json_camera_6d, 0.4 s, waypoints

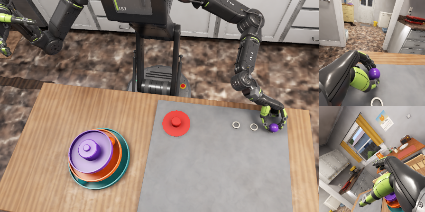R -421 -217 703, 92 34 -21, -40 75 -52, 96, tips 15 -12 123, 21 106 124, 4 106 125, -13 107 122, -28 104 102. L 450 78 927, 17 94 28, -98 13 15, 29, tips 16 -24 124, 24 -68 125, 6 -68 125, -10 -40 62, -21 -40 56. Base. Camera 939, -9 -44 -89
{"right": {"position": [-0.421, -0.217, 0.703], "rotation": [0.026, -0.562, -0.827, -0.401, 0.752, -0.523], "gripper": 0.096, "thumb": [0.015, -0.012, 0.123], "index": [0.021, 0.106, 0.124], "middle": [0.004, 0.106, 0.125], "ring": [-0.013, 0.107, 0.122], "little": [-0.028, 0.104, 0.102]}, "left": {"position": [0.450, 0.078, 0.927], "rotation": [-0.103, 0.305, -0.947, -0.980, 0.134, 0.150], "gripper": 0.029, "thumb": [0.016, -0.024, 0.124], "index": [0.024, -0.068, 0.125], "middle": [0.006, -0.068, 0.125], "ring": [-0.010, -0.040, 0.062], "little": [-0.021, -0.040, 0.056]}, "base": [0.000, 0.000, 0.000]}

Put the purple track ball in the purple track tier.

{"right": {"position": [-0.421, -0.217, 0.703], "rotation": [0.025, -0.563, -0.826, -0.401, 0.752, -0.524], "gripper": 0.096, "thumb": [0.015, -0.012, 0.123], "index": [0.021, 0.106, 0.124], "middle": [0.004, 0.106, 0.125], "ring": [-0.013, 0.107, 0.122], "little": [-0.028, 0.104, 0.102]}, "left": {"position": [0.448, 0.076, 0.921], "rotation": [-0.097, 0.302, -0.948, -0.983, 0.123, 0.140], "gripper": 0.014, "thumb": [0.017, -0.041, 0.120], "index": [0.023, -0.060, 0.123], "middle": [0.006, -0.060, 0.122], "ring": [-0.010, -0.041, 0.058], "little": [-0.021, -0.040, 0.053]}, "base": [0.000, 0.000, 0.000]}
